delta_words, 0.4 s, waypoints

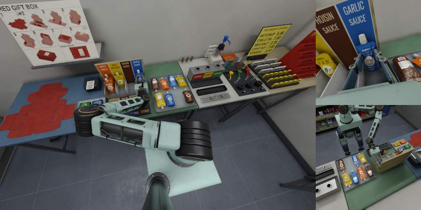R -150 646 635, -20 22 95, 98 0 21, 37. Base. Camera 757, 0 87 50, 100 0 0

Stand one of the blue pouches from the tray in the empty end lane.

R up 4 near 3 tipaway 0 close 1 B500500500
